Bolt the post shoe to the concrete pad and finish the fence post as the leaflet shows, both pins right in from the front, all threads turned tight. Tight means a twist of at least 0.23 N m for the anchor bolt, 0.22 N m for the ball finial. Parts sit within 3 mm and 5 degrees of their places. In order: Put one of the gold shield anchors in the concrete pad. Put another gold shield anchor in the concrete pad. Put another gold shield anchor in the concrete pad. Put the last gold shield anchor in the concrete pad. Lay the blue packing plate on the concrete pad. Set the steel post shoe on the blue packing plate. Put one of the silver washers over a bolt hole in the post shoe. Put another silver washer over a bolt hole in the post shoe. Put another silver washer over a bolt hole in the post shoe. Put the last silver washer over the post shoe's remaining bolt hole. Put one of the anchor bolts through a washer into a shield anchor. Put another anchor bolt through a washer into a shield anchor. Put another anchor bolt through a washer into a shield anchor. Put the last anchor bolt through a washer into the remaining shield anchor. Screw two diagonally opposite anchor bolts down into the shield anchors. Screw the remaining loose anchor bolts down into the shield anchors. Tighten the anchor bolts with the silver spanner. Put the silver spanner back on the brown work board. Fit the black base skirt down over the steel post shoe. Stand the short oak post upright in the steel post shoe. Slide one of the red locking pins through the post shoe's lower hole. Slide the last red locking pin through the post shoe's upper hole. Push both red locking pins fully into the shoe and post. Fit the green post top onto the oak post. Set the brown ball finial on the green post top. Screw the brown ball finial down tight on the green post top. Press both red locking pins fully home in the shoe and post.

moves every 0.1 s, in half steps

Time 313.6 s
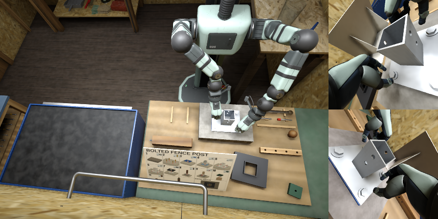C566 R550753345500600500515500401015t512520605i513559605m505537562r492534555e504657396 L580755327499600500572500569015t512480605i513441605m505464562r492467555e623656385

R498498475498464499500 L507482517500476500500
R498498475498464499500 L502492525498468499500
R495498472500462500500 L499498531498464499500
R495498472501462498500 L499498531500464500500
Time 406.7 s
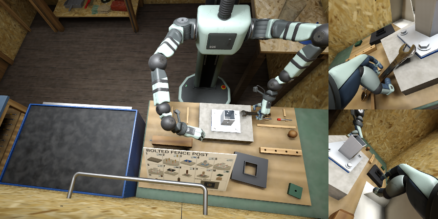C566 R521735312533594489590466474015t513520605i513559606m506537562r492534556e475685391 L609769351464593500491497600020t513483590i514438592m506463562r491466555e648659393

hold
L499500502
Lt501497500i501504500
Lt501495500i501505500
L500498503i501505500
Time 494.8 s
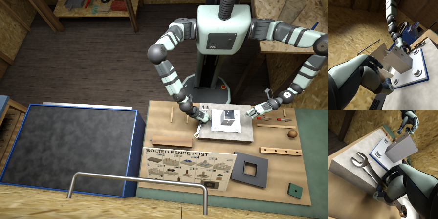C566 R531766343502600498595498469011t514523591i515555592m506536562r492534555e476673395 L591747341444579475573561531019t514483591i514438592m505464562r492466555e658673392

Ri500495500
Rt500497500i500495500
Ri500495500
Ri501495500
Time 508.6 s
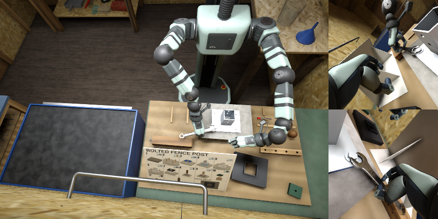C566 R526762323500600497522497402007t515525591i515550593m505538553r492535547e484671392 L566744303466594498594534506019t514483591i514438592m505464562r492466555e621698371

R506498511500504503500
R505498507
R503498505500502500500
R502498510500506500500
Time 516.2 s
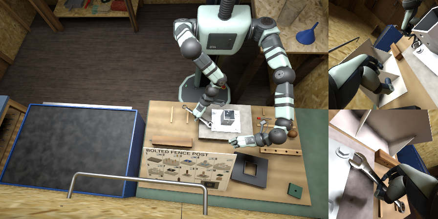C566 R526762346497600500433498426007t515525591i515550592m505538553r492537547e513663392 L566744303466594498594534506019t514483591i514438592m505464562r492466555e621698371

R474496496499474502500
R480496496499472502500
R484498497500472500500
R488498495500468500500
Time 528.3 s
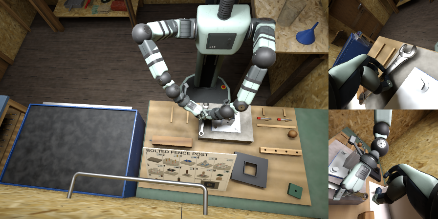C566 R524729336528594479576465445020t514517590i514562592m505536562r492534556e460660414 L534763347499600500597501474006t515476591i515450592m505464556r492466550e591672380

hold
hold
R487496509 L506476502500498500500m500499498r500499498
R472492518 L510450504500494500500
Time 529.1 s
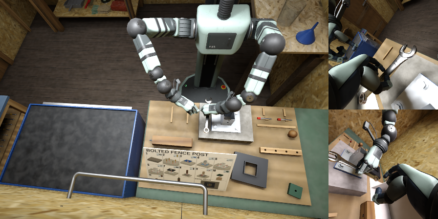C566 R513726342528594479575465445020t514517590i514562592m505536562r492534556e454660423 L538744347498600500598502483007t514476591i515450592m505463553r491464547e595659385

R488496508 L541432496502486501500
L560440491500484500500
L581458486500480500500e555468519
R503498503 L595470482500476500500e562476517
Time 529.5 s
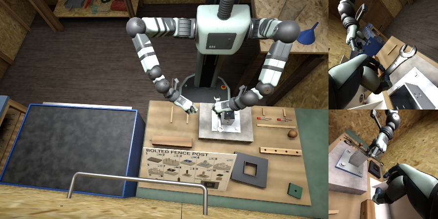C566 R512726343528594479576465445020t514517590i514562592m505536562r492534556e453660424 L552733344498600500600502497007t514476591i515450592m505463553r491464547e605649391

L598480484500470500500
L597486486500466500500
L590492491501464498500
L585498494501464498500
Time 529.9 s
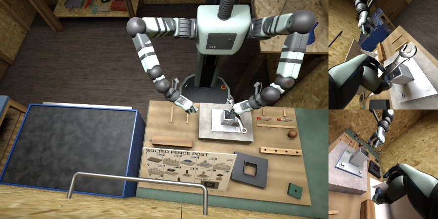C566 R512726343528594479576465445020t514517590i514562592m505536562r492534556e453660424 L572731340498600500597502522007t514476591i515450592m505463553r491464547e617644396

L582500497500464500500
L582502497500464500500
L578508501498464499500
L574518506498464499500
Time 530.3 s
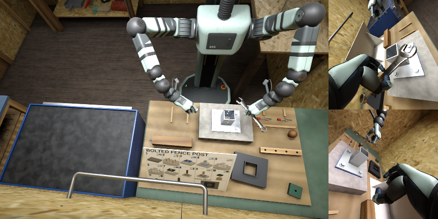C566 R512726343528594479576465445020t514517590i514562592m505536562r492534556e453660424 L590733339498600499587502548007t514476591i515450592m505463553r491464547e625641401

L572526512500464500500
L571534516501464498500
L568540519501464498500
L567542521500464500500
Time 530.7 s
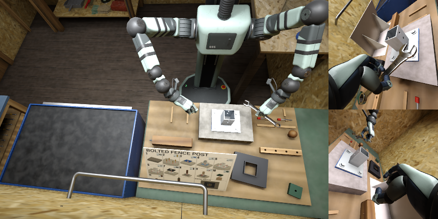C566 R512726343528594479576465445020t514517590i514562592m505536562r492534556e453660424 L605741342498600499570502571007t514476591i515450592m505463553r491464547e630640403

L567542521500462500500
L565542519500464500500
L567544521498464499500
L567542521498464499500
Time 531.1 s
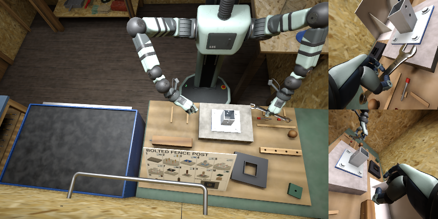C566 R512726343528594479576465445020t514517590i514562592m505536562r492534556e453660424 L620751346499600498548502588007t514476591i515450592m505463553r491464547e637643403

L567546523500464500500
L566552531503464500500
L561560540503468500500
L551564544503472503500
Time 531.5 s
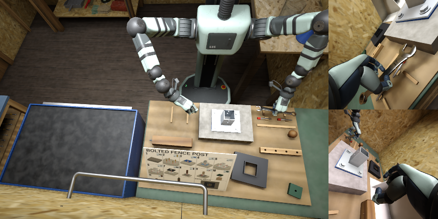C566 R512726343528594479576465445020t514517590i514562592m505536562r492534556e453660424 L634764353498600500524501597007t514476591i515450592m505463553r491464547e645649400

L537558540503480503500
L525550532502488501500
L511540518500494500500
L502532507
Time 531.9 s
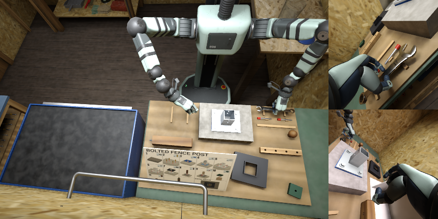C566 R512726343528594479576465445020t514517590i514562592m505536562r492534556e453660424 L639775358497600501515499599007t514476591i515450592m505463553r491464547e653659397

L499518502
hold
hold
hold
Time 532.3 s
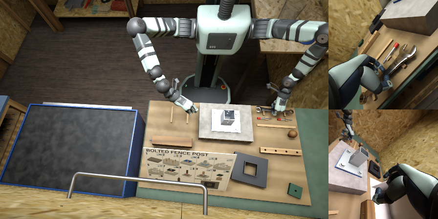C566 R512726343528594479576465445020t514517590i514562592m505536562r492534556e453660424 L639776358497600501516500599007t514476591i515450592m505463553r491464547e653661396

hold
hold
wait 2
R497500503
L497498503
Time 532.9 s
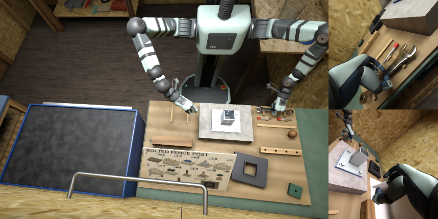C566 R512726343528594479576465445020t514517590i514562592m505536562r492534556e453661424 L639776358497600501516500599007t514476591i515450592m505463553r491464547e653661396

R497498503
L499498502
hold
hold
L500502503498498499500
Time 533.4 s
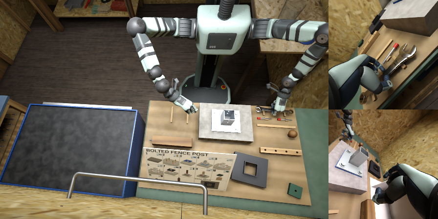C566 R512726343528594479576465445020t514517590i514562592m505536562r492534556e453661424 L639776358498600501515500599007t514476591i515450592m505463553r491464547e653661396

L500508503495496496500
L500508503497496497500
L500508503t500494497i501506497
Lt500498499i500502499
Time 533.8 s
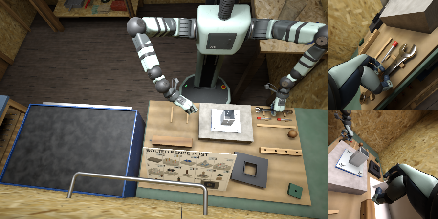C566 R512726343528594479576465445020t514517590i514562592m505536562r492534556e453661424 L639778358499600499513501599007t514476591i515450592m505463553r491464547e654663394

Lt500501500i500499500
hold
Lt500502500i500499500
Li500498500
Lt500503500i500497500
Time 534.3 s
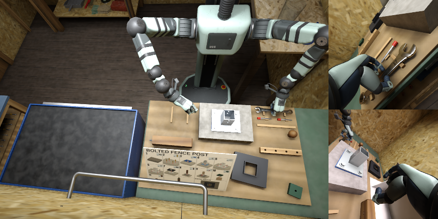C566 R512726343528594479576465445020t514517590i514562592m505536562r492534556e453661424 L639779358499600499513501599009t514477591i515448592m505463553r491464547e654663394

Lt499506500i499492500m500501504r500501503
Lt499507501i499491500m500501506r500502505
Lt500504500m500501506r500502505
Lt500501500m500500505r500501505
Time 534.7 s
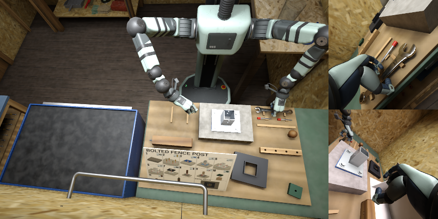C566 R512726343528594479576465445020t514517590i514562592m505536562r492534556e453661424 L639779358499600499513501599020t514484591i514439592m505464558r492466552e654663394

Lt500499499
Lm500499502
hold
Lm500500501r500500501
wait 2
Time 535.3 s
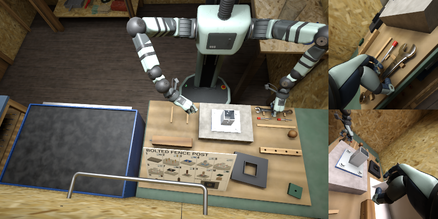C566 R512726343528594479576465445020t514517590i514562592m505536562r492534556e453661424 L639779358499600499513501599019t514483590i514438592m505464562r492467555e654663394

L500478503498498499500
L506460505497496500500
L525462514496486502500
L546474524493476505500
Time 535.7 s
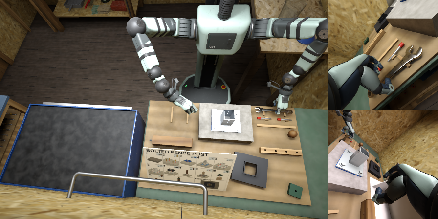C566 R511726343528594479576465445020t514517590i514562592m505536562r492534556e453661424 L642772360498600497506504600019t514483590i514438592m505464562r492467555e654658399

L560484528492468506500
L565488529492466506500
L563488531492466506500
L562488532492466506500
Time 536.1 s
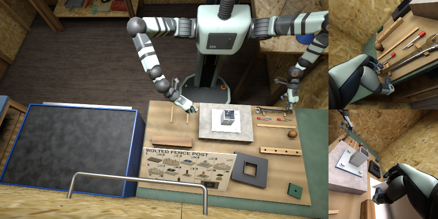C566 R512726343528594479576465445020t514517590i514562592m505536562r492534556e453661424 L655769365495599491483508598019t514483590i514438592m505464562r492467555e661657407

L565488532492464506500
L563488531492464506500e507496514
L565488532493464505500e497494500
L566486531493464505500e497494503
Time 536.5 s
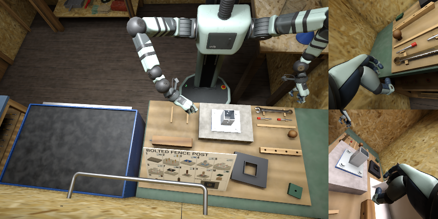C566 R512726343528594479576465445020t514517590i514562592m505536562r492534556e453660424 L671767372494598483453512588019t514483590i514438592m505464562r492467555e663656412

L563488531492464506500e495498493
L562488532492464506500e494500489
L563488531490464505500e500498500
L563486531490464505500
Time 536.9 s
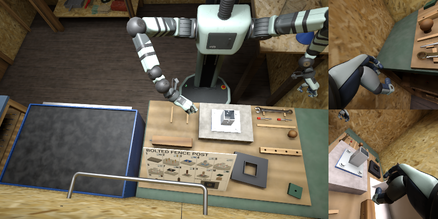C566 R512726343528594479576465445020t514517590i514562592m505536562r492534556e453660424 L684764377495597476433514573019t514483590i514438592m505464562r492467555e663656412

L562486532492464506500
L565488532493464505500
L563488531493464505500e492502485
L562488532492464506500e490504478
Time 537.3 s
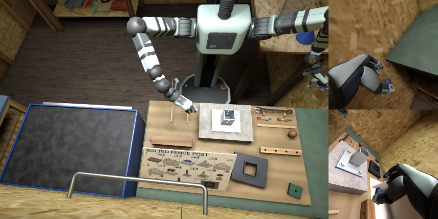C566 R512726343528594479576465445020t514517590i514562592m505536562r492534556e453660424 L698762383498595469415514551019t514483590i514438592m505464562r492467555e663655412

L562488532492464506500
L563486531490464505500
L563486531490464505500
L562488532492464506500
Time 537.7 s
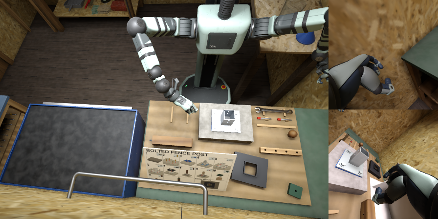C566 R512726343528594479576465445020t514517590i514562592m505536562r492534556e453660424 L714759390503592462403512521019t514483590i514438592m505464562r492467555e663655411

L562488532493464505500
L560486531493466505500
L562486530492464506500
L560488531492464506500
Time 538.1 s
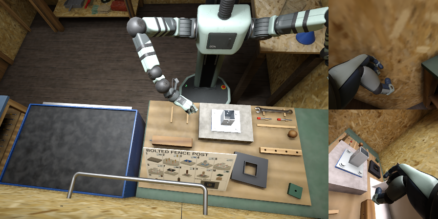C566 R512726343528594479576465445020t514517590i514562592m505536562r492534556e453660424 L727757395508591459400508497019t514483590i514438592m505464562r492467555e664656412

L560488531492464506500
L557486528493466505500
L568488532496470502500i498492500
L572490533496476502500i497483501
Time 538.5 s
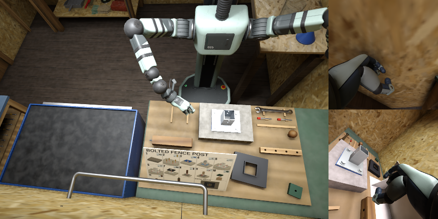C566 R509727342529593479575464444020t514517590i514562592m505536562r492534556e453660425 L734754398515589456404503473010t514483590i516457588m505464562r492467555e665657412

L578492538497480503500i496475503
R518492507 L516512506499502502500t501495500i496475506 B500500500
L507514501500508503500t501492500i494466510
Li495467505
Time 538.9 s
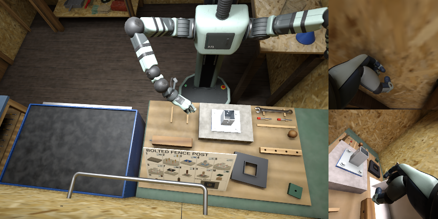C566 R510726343528594478575465445020t514517590i514562592m505536562r492534556e453660425 L734754398518587455405503467006t514477591i516453590m505464562r492467555e664657412

Li496474502
hold
hold
L528502511
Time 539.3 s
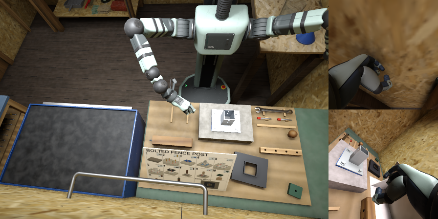C566 R509727343528594479575465444020t514517590i514562592m505536562r492534556e453660424 L733755397518588456406503467008t515475590i514446592m505464562r492467555e664657411

hold
R510496504 L526502509
L523500510
L522500508
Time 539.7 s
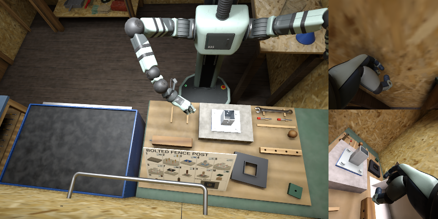C566 R510726343528594479575465444020t514517590i514562592m505536562r492534556e453660425 L733755397518588456406503467009t515475590i514444592m505464562r492467555e664657411

Li498484499
L521500510i498485499
L519500509i498486499
L518498510i498487499
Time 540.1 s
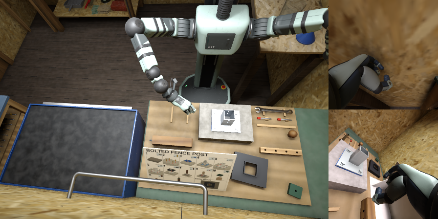C566 R510726343528594479575465444020t514517590i514562592m505536562r492534556e453660425 L732755397518588456405502467010t515475590i514442592m505464562r492467555e663656411

L511498509i499488500
L490494512i499490500
L467490511i499492500
L445490505i500500501
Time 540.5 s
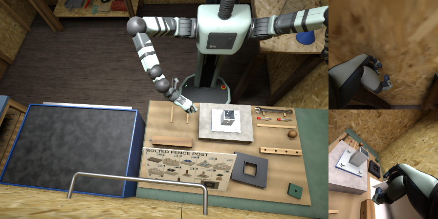C566 R512726343527594479576465445020t514517590i514562592m505536562r492534556e453660425 L728754400516588456405501468014t515475590i513432592m505464562r492467555e661653411

L435490505i501510500
L441490504i502512499
L459492504i501510499
L482498503500500500500
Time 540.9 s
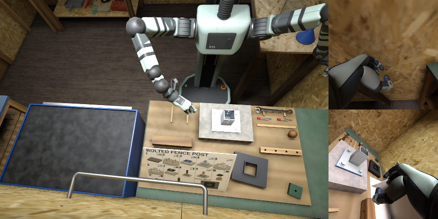C566 R510726343528594479575465444020t514517590i514562592m505536562r492534556e453660425 L717752400516588455405501468008t515475590i514445592m505464562r492467555e655649410

Li500502500
L500500503
hold
Li500500501
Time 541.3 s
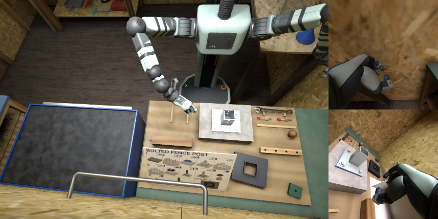C566 R511726343528594479575465444020t514517590i514562592m505536562r492534556e452660425 L717753400516588456405501468008t515475590i515446592m505464562r492467555e655649410

Lt500504505i499494507m500500507
Lt500516513i499483513m499491525
Lt500526513i504472511m499468539
Lt499528507i505475505m500450533
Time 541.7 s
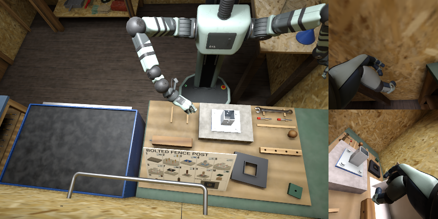C566 R511726343528594479575465444020t514517590i514562592m505536562r492534556e452660425 L717753400516588456405501468049t515495604i516421606m504446598r492467555e655649410

Lt498520501i504487500m501462516
Li503494499m501477502
Lt499504499m501490499
hold
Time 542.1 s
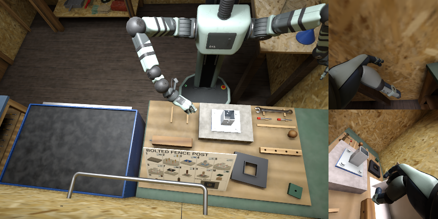C566 R511726343528594479575465444020t514517590i514562592m505536562r492534556e452660425 L717753400516588456405501468081t513510603i520411604m505412605r492467555e655649410

Lm500497500
L496496499502504501500
L485492490505512504500
L474486481509520508500e472490481
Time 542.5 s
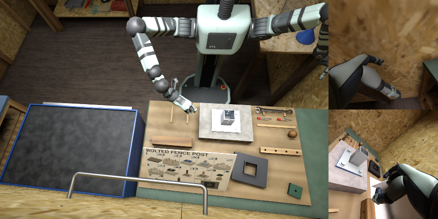C566 R511726343528594479575465444020t514517590i514562592m505536562r492534556e452660425 L715752398511590457403500474081t513510603i520411604m505410605r492467555e654648410

L468482473513528509500e461488474
L464480469515532510500
L461480469515532510500
L461480469515532510500
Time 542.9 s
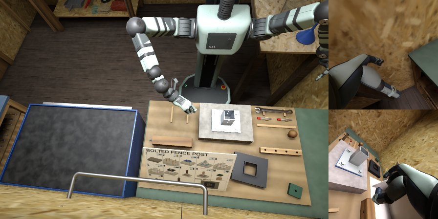C566 R511726343528594479575465444020t514517590i514562592m505536562r492534556e452660425 L707748392497594466400495495081t513510603i520411604m505410605r492467555e646644408

L462480467515532513500
L463480466514532512500
L461480466512534510500
L459480468513534509500
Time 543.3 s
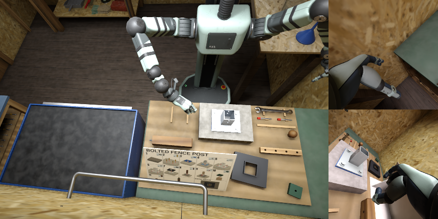C566 R511726343528594479575465444020t514517590i514562592m505536562r492534556e452660425 L697744384481596481403485522081t513510603i520411604m505410605r492467555e640640408

L461478466511536509500
L458480466508536507500
L458480466506536505500
L458480466505538507500
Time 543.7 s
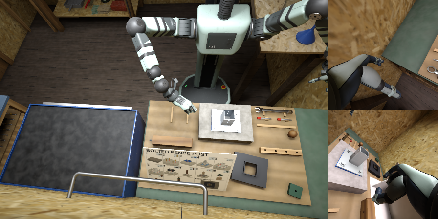C566 R511726343528594479575465444020t514517590i514562592m505536562r492534556e452660425 L687740377473596494414479546081t513510603i520411604m505410605r492467555e635638409

L457480468503536505500
L455482466502536504500
L456480465500538506500
L458480466499538504500
